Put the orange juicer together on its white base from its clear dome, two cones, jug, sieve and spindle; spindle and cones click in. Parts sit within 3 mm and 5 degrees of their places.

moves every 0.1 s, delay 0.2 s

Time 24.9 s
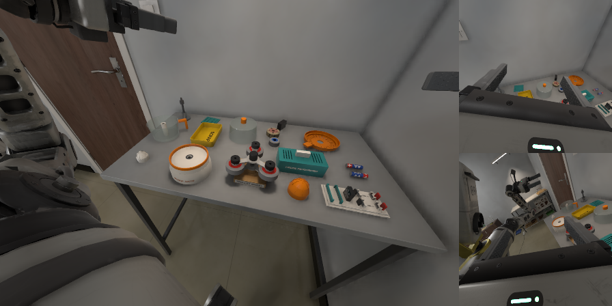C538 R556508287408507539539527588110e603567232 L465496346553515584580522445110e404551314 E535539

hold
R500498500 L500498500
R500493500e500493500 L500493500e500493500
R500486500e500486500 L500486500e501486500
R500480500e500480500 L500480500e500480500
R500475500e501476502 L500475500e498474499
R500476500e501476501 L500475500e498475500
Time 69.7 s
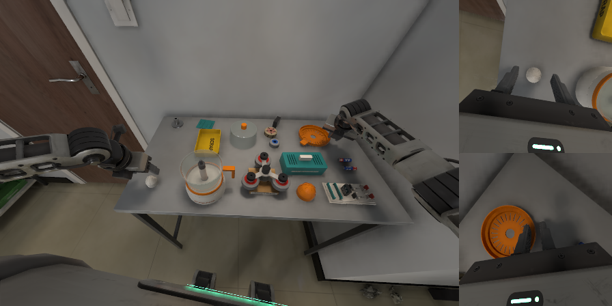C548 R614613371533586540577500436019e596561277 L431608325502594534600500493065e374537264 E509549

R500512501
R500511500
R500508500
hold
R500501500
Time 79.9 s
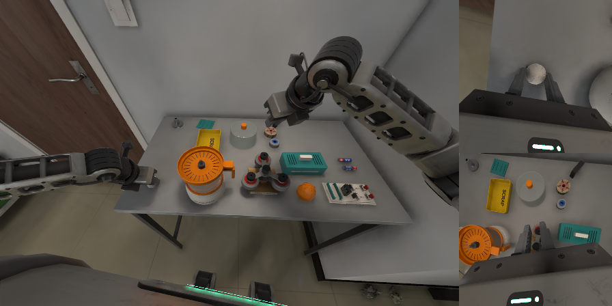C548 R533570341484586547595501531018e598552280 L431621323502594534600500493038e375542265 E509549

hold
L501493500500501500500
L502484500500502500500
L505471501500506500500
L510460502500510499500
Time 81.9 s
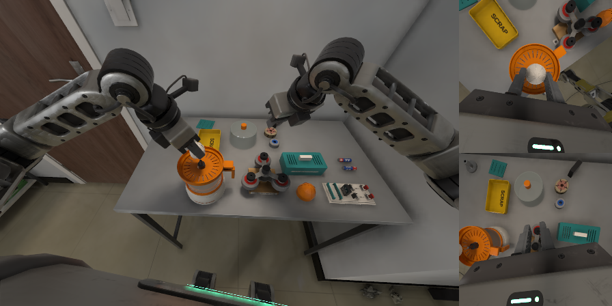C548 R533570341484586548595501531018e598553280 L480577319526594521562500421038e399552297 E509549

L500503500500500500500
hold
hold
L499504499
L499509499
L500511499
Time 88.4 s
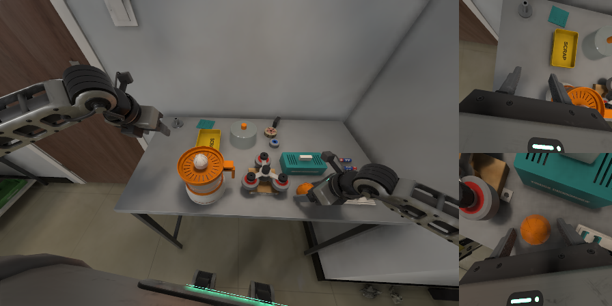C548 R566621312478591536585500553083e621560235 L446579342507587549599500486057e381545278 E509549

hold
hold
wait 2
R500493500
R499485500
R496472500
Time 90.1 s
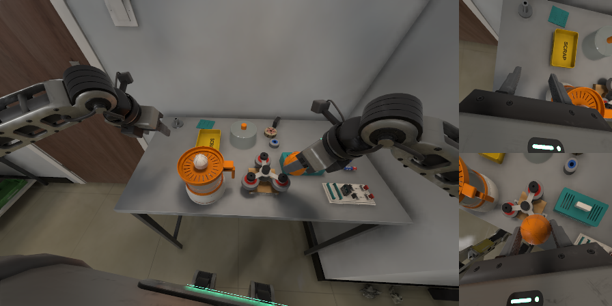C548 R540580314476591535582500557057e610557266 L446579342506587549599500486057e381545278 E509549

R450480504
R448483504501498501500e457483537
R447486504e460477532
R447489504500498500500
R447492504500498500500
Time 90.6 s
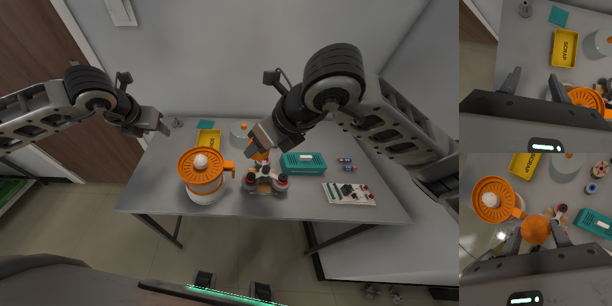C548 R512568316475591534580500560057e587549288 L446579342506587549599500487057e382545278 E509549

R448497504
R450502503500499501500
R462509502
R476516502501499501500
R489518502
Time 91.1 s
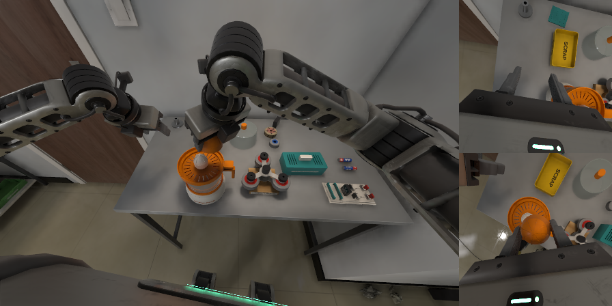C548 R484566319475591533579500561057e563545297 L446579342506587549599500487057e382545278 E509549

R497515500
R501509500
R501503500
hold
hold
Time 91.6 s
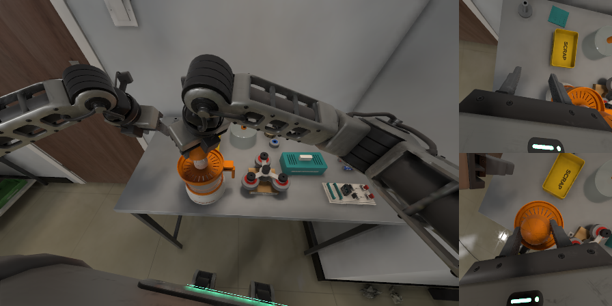C548 R480574319474590534579500562057e562548296 L446579342507587549599500486057e381545278 E509549

R500505501499500500500
R501510502
R501512501
R500513500
R500517500
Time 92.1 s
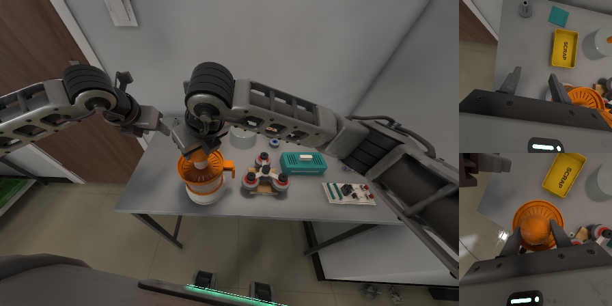C548 R480577320474591533579500562057e563550295 L446579342507587549599500486057e381545278 E509549

R500519500
R500516500
R500512500
R501510500
R500510500
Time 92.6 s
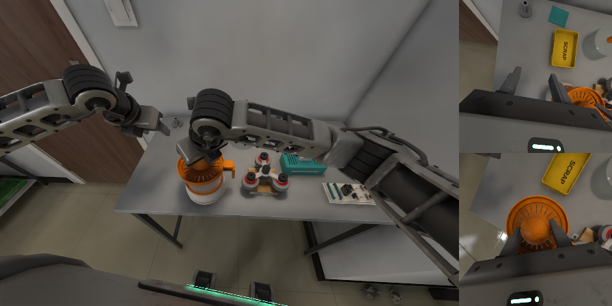C548 R480586320474591533579500562057e564554294 L446579342507587549599500486057e381545278 E509549

R500511500
R501514500
R501514500
R501514500498500498500
hold
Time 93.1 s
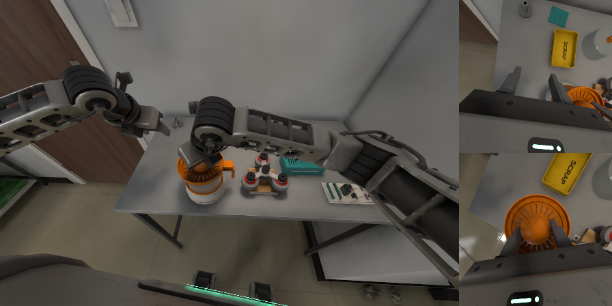C548 R479587320472590534578500562057e564555294 L446579342506587549599500486057e381545279 E509549

hold
R501510500
R501505500
R501502500
R501498500
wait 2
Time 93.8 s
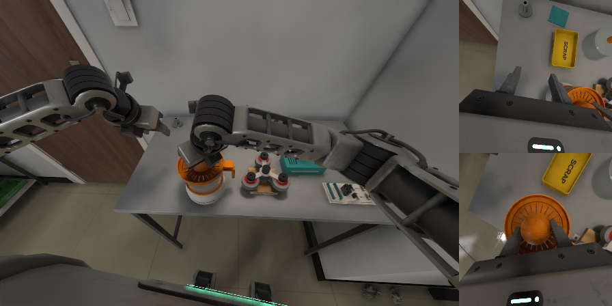C548 R480587320473591533578500562057e564554294 L446579342507587549599500486057e381545278 E509549

R500500500500500500500
hold
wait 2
R500500500500500500517
hold
hold
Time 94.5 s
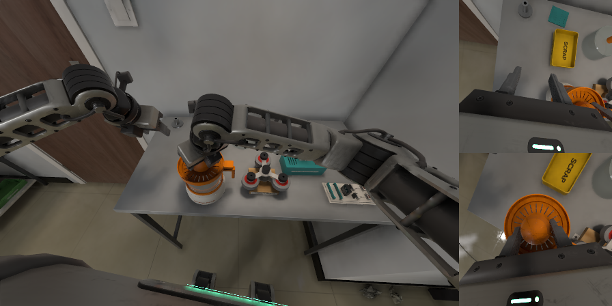C548 R480587320474591533578500562065e564554294 L446579342507587549599500486057e381545278 E509549

hold
R500497500
R501490500
R501480501
R502467504500501500500
R506460510501503500500
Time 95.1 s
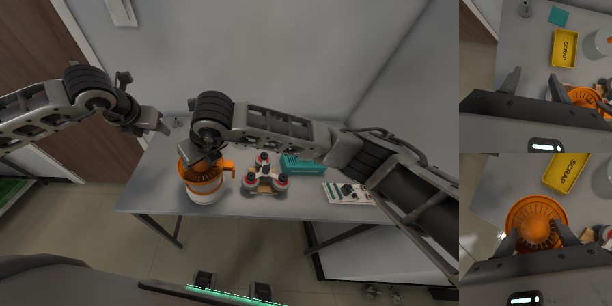C548 R480583320474591533578500562074e563552294 L446579342507587549599500486057e381545278 E509549

R513461522501504500500
R519468534501505501500
R524481542502506501500
R527494546502506501476
R528503547502506501500
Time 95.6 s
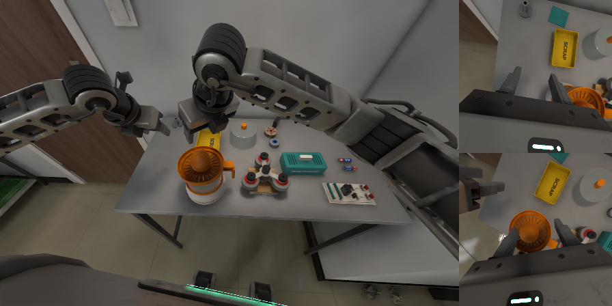C548 R487564331475590536583500556074e567541297 L446579342507587549599500486057e381545278 E509549

R528509547502506501500
R527514546503507501500
R526519544503507501500
R526523543502507501500
R525526542502506501500
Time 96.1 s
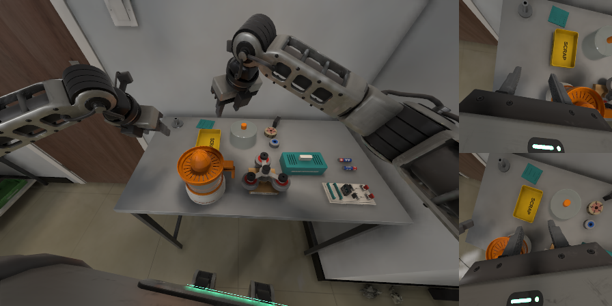C548 R502568357479588542589500546050e572542296 L446579342507587549599500486057e381545278 E509549

R523530539503506501500
R520534534502505501500
R515537526502504501500
R509536518502503500500
R504527508
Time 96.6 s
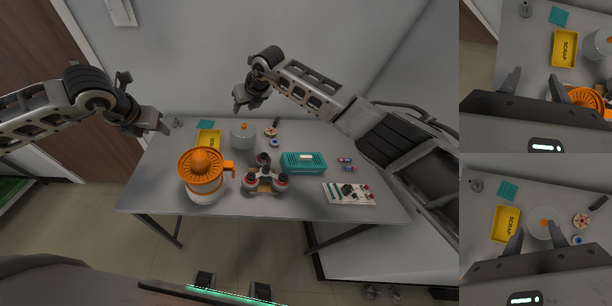C548 R516584378482587547593500536050e569547295 L446579342506587549599500486057e381545278 E509549

R500516501
hold
R499502500
hold
hold
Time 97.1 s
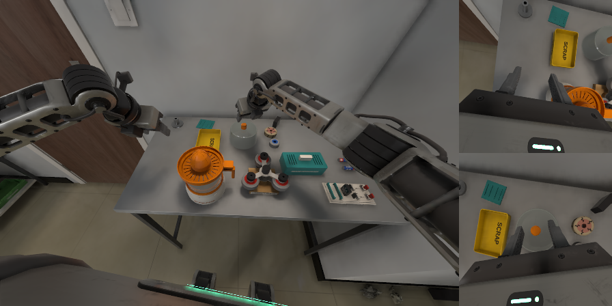C548 R518595381483586548594500534050e567550295 L446579342507587549599500486057e381545278 E509549

R499506498
R497513497500500501500
R498518498
R499517499
R500514499
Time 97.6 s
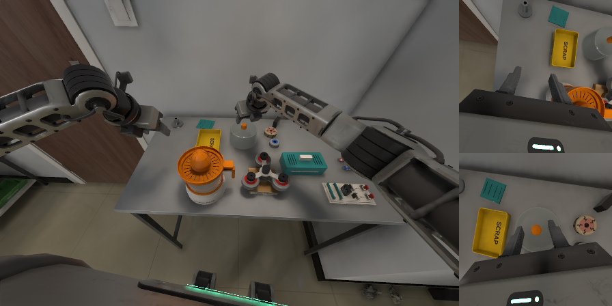C548 R517598381482586548594500534050e566553294 L446579342507587549599500486057e381545278 E509549

R500509500
hold
R500501500
R500500500500500500461
hold
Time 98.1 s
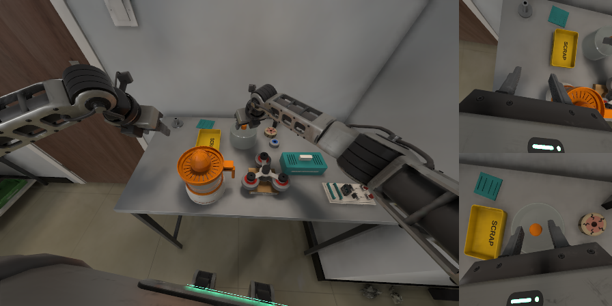C548 R517604380482586548594500534050e566554293 L446579342507587549599500486057e381545278 E509549

hold
hold
hold
hold
R500494500
R500485498
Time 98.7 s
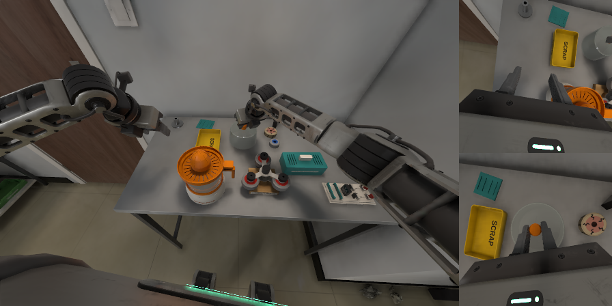C548 R517604380482586548594500534023e566554293 L446579342507587549599500486057e381545278 E509549

R497473494500499500500
R493463490500497500500e508491502
R489457484500496500500
R487456477499496500500
R484457473499495500500 L500500500
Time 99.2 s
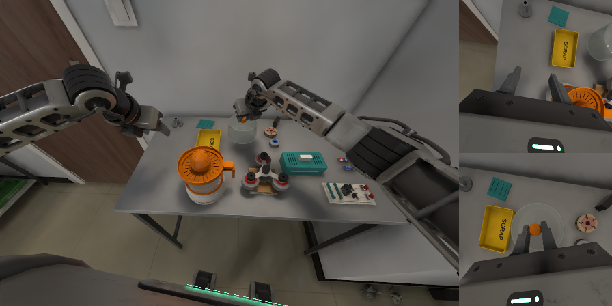C548 R514588376480586548593500538023e570550294 L446579342507587549599500486057e381545278 E509549

R482460471500495500500
R480463468500494500500
R480464466500494500500
R479466465499494500500
R478468464499494500500
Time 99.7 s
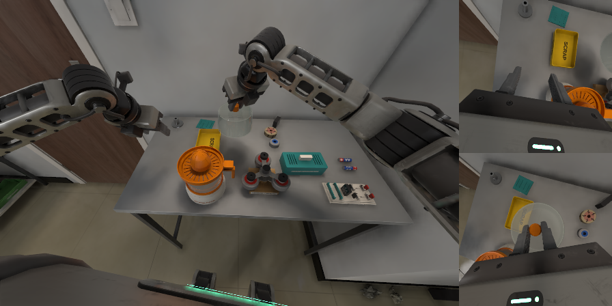C548 R504566359476586546588500547023e573542295 L446579342507587549599500486057e381545278 E509549

R477470462500494500500
R476472461500494500500
R476474460500495500500
R476477459500495500500
R476483459499495500500
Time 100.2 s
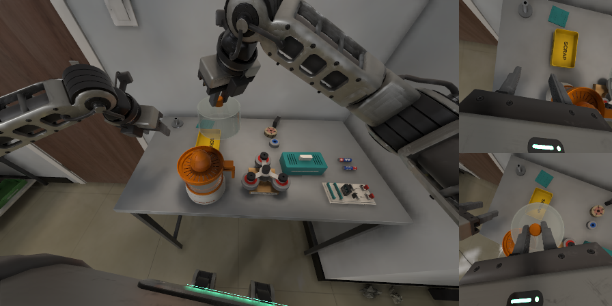C548 R491550338471586543583500556023e569535297 L446579342507587549599500486057e381545278 E509549

R477490461499496500500
R482504471500497500500
R489516482
R495519492
R499515498
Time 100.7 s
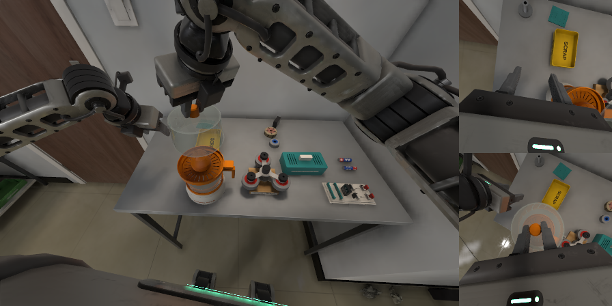C548 R480548320469586541579500561023e562533298 L446579342507587549599500486057e382545278 E509549

R501509500
hold
hold
hold
R499504501e499508499
R499508501e500509499
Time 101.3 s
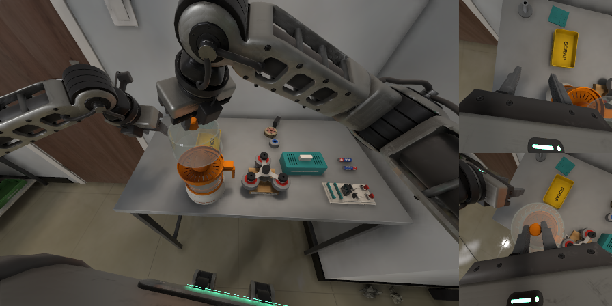C548 R480553320469586540579500561023e563536298 L446579342507587549599500486057e381545278 E509549

R500510500
R501512500
R500514500
R500517500
R500521500
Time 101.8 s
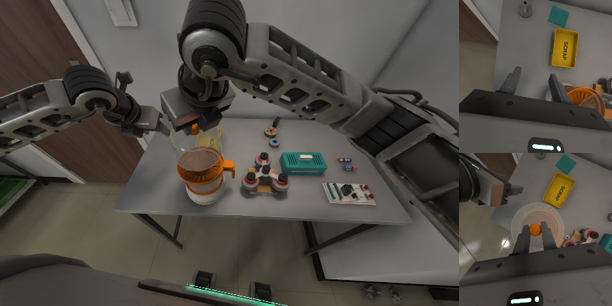C548 R480558320469586540579500561023e563540297 L446579342506587549599500486057e381545278 E509549

R500522500
R500518500
R500513499
R500510499
R500507500
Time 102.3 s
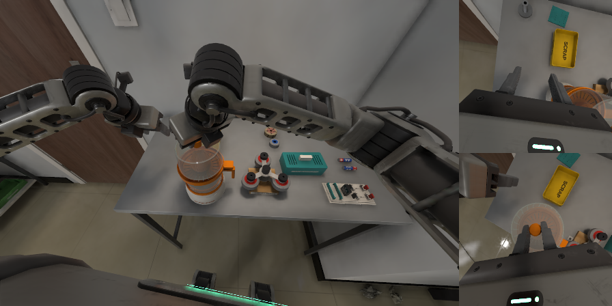C548 R480569320469586540579500561023e565546296 L446579342507587549599500486057e381545278 E509549

hold
hold
R500501500500500500520
hold
hold
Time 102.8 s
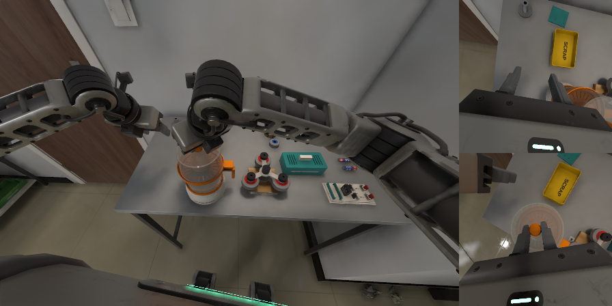C548 R480571320468586541579500561023e565547296 L446579342507587549599500486057e381545278 E509549

hold
R501499499
R503494497
R505488494
R510480487
R516474481
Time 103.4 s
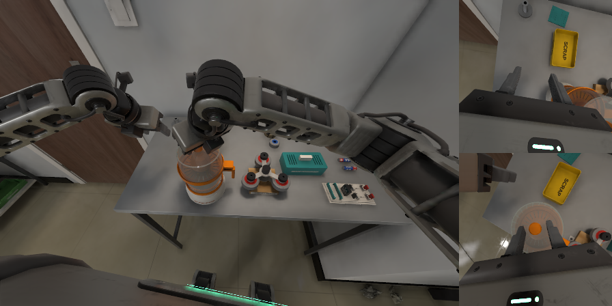C548 R480570319468586541579500561043e566546296 L446579342507587549599500486057e381545278 E509549

R520473476
R521475473e516483501
R522478472e520473500
R522482473e523469498
R517488478e516477497
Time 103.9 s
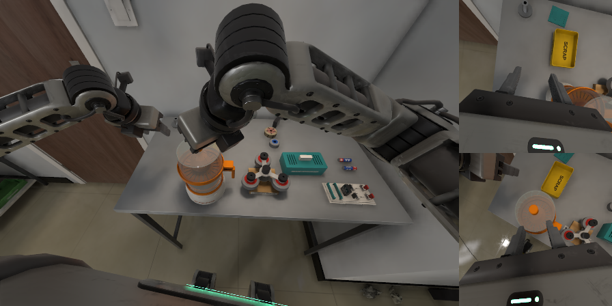C548 R490556307468585541579500561043e574536296 L446579342507587549599500486057e381545278 E509549

R511493486e508490498
R505497494
hold
hold
hold
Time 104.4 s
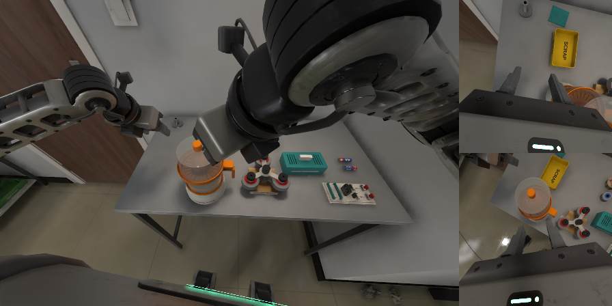C548 R497551298468586541579500561043e578530295 L446579342507587549599500486057e381545278 E509549

hold
R500500500
hold
hold
hold
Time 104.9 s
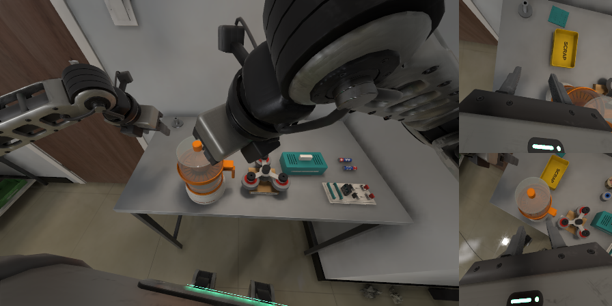C548 R497551298468586541579500561043e578530295 L446579342507587549599500486057e381545278 E509549

hold
hold
hold
hold
hold
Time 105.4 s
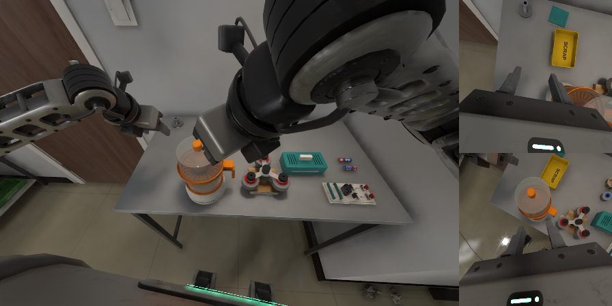C548 R497551298468586541579500561043e578530295 L446579342507587549599500486057e381545278 E509549

done
